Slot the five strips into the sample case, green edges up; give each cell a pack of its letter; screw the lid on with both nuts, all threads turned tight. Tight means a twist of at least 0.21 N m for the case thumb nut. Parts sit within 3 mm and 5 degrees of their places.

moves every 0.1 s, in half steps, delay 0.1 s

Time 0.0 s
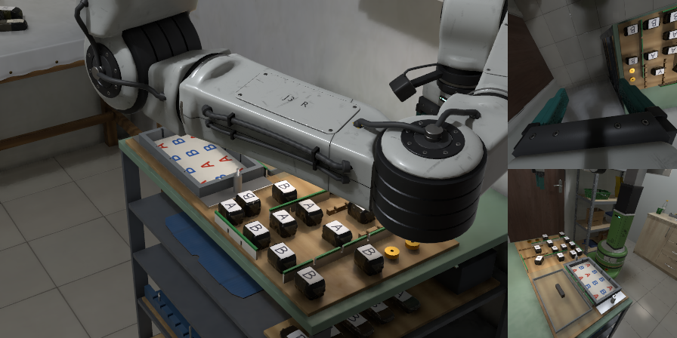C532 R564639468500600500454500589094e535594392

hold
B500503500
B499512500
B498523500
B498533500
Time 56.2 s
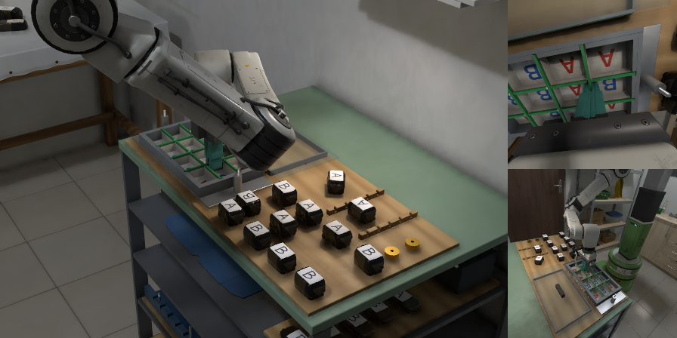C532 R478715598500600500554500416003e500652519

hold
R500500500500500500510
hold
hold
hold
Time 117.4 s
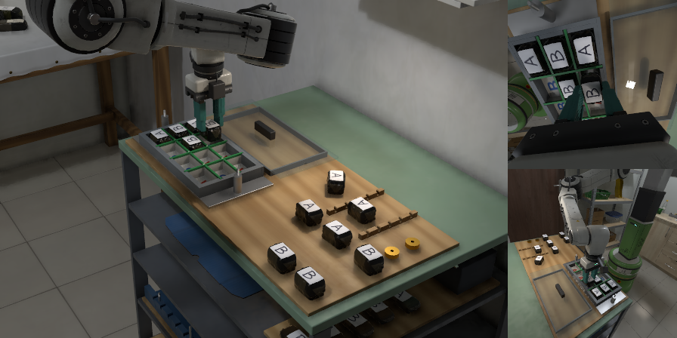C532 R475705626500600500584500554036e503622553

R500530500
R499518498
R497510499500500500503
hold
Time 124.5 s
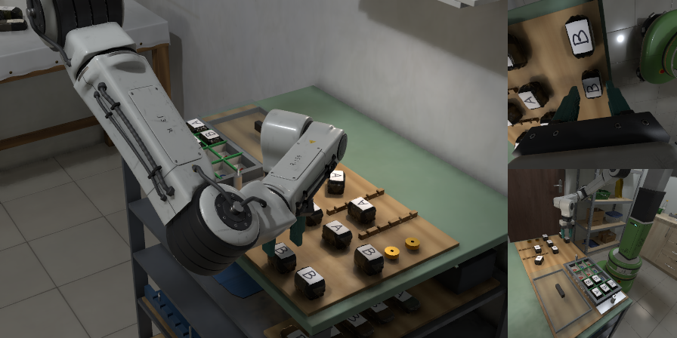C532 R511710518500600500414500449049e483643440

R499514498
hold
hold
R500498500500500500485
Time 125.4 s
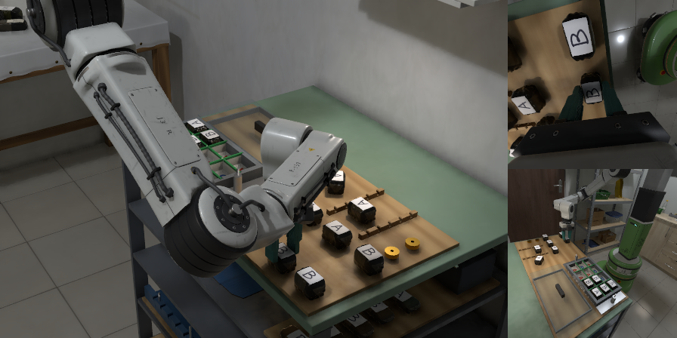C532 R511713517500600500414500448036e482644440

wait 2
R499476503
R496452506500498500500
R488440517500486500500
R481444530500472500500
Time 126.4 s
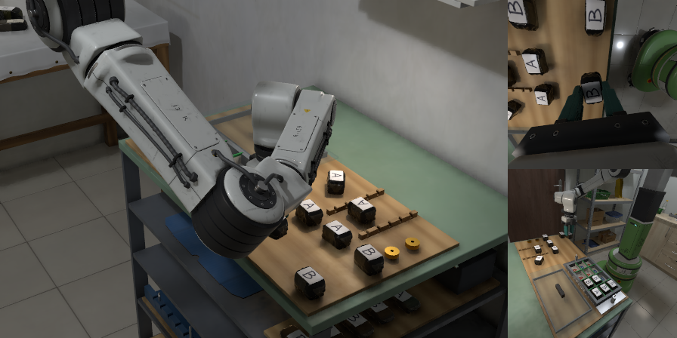C532 R506699526500600500431500427036e491638443

R477490539500460500500
R475492539500462500500
R475494539500462500500
R477496539500462500500
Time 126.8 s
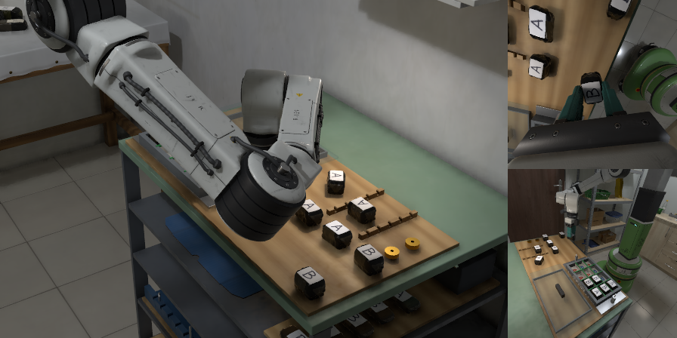C532 R501697534500600500455500411036e498637450

R477498539500462500500
R475500539500462500500
R475500539500460500500
R477498539500460500500
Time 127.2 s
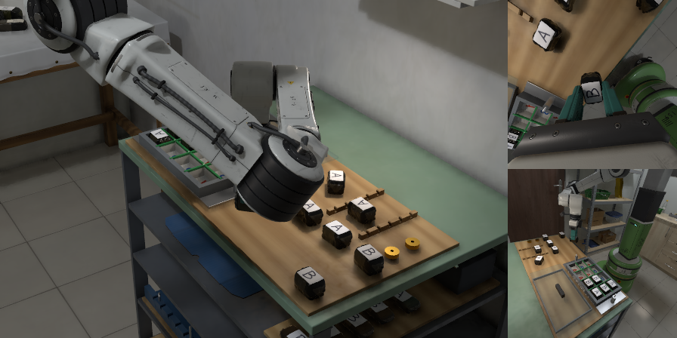C532 R496697542500600500482500402036e505635459

R477498539500462500500
R477498539501462502500
R475500539501462502500
R475500539502462499500
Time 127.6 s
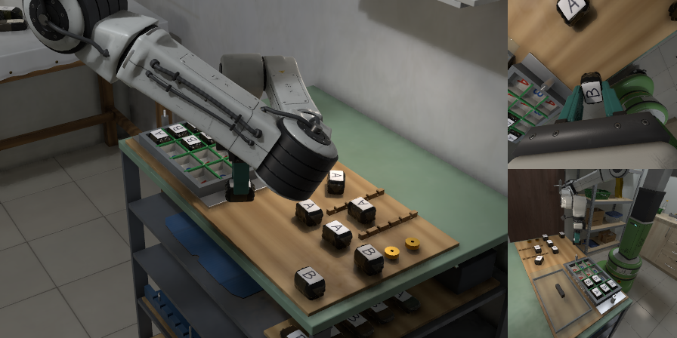C532 R492697551500600500510500401036e511634469

R475500539502462499500e516498550
R477498539500460500500e514498551
R477498539500460500500
R476498537500462500500
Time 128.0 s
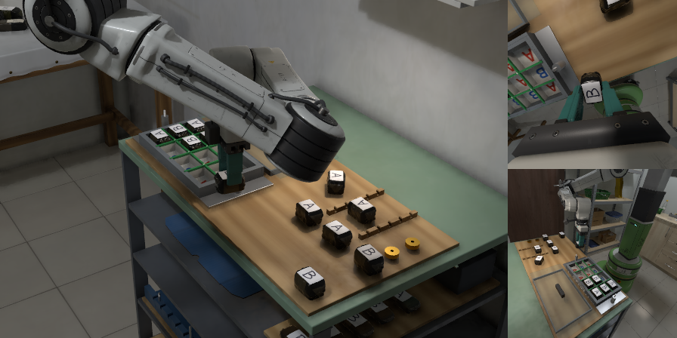C532 R487697559500600500538500408036e515633480

R476500537500462500500
R478500536500464500500
R486498525500476500500
R494498510
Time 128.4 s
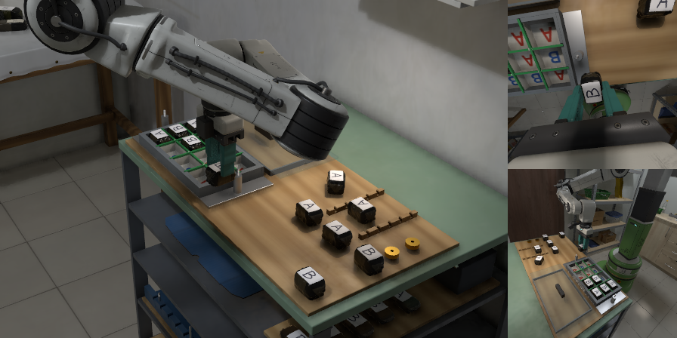C532 R482697567500600500561500421036e517631491

hold
hold
R490500516500486500500
R480500532500470500500
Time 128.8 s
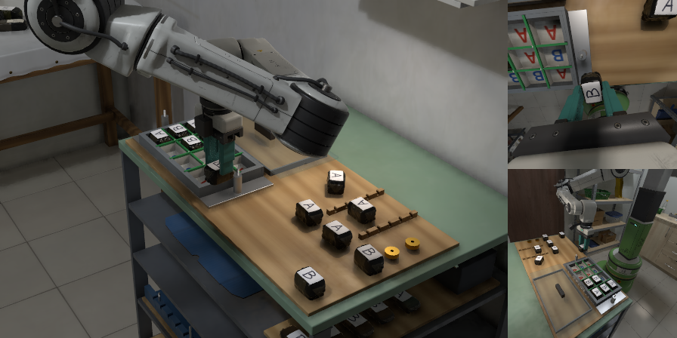C532 R482697567500600500563500422036e518631493

R475500539500460500500
R476498537500460500500
R477498539500462500500
R475498539503462501500
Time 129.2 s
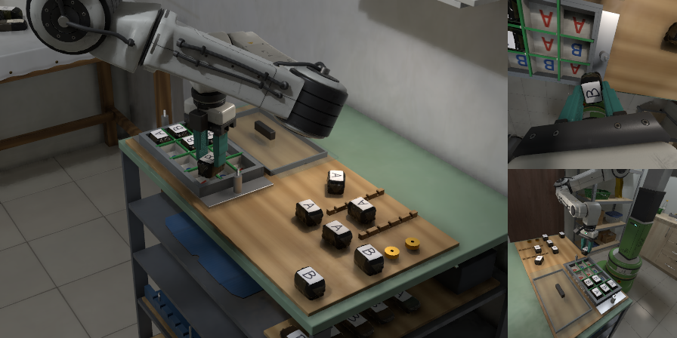C532 R477697575500600499582500443036e519629504

R475500539503460501500
R477500539500460500500
R477498539500462500500
R477498539500462500500
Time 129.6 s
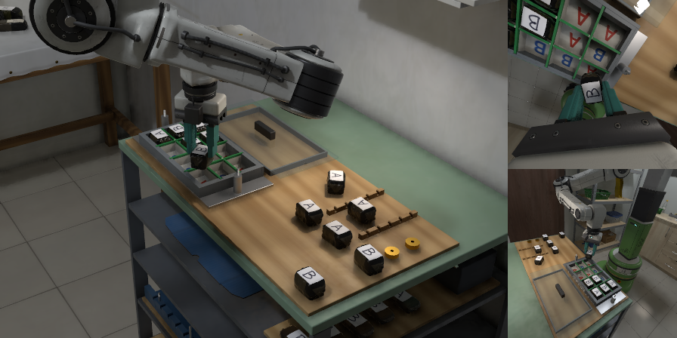C532 R472697584500600500595500468036e518626515

R477498539500462500500
R475500539500462500500
R475500539502462499500e485496546
R477498539502460499500
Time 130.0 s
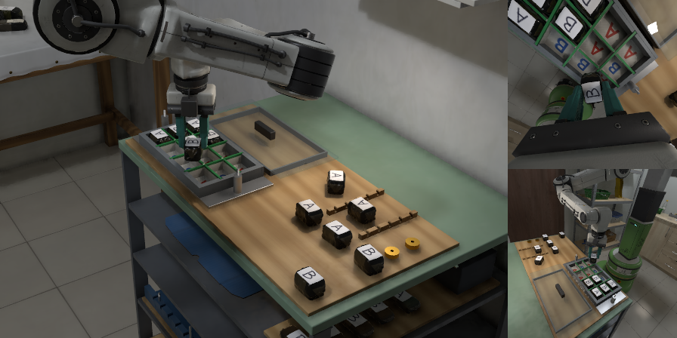C532 R467697592500600500600500496036e516624526

R477498539500460500500
R477500539500462500500
R475500539500462500500
R475498539500462500500
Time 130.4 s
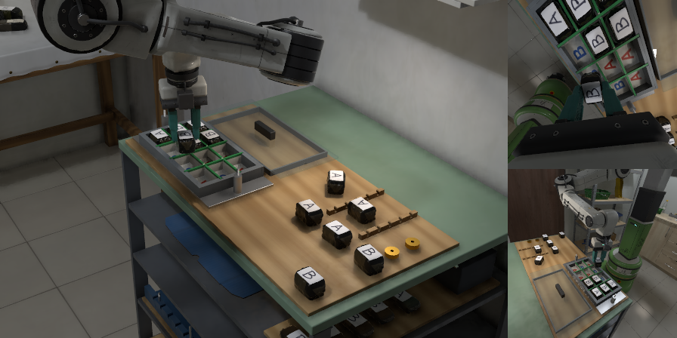C532 R462697600500600500597500524036e513622536

R472500543501462502500
R472504543501464502500
R475516539500472500500
R479526533502484499500
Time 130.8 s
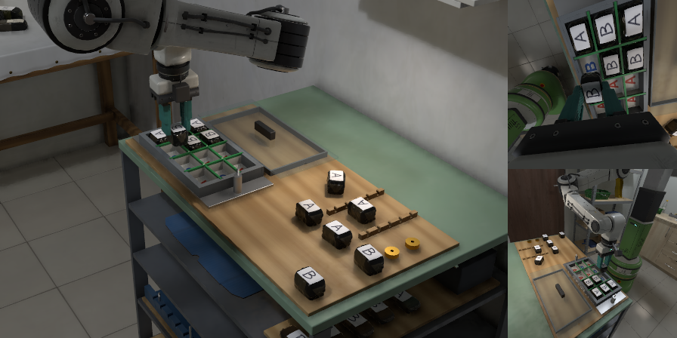C532 R456698609500600500587500549036e508621546

R488520520502492499500
hold
hold
hold
hold
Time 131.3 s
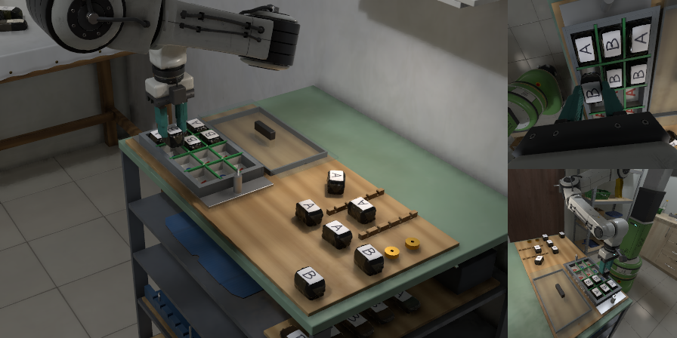C532 R454701613500600500584500554036e505622550

R499508498
R499518498
R497530499
R497536499
R497536499
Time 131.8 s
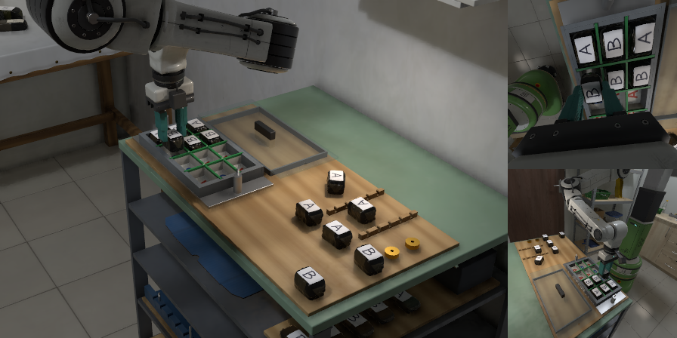C532 R454704613500600501584500554036e504624550

R499528498
R502518499
R503510501500500500503
R501504502
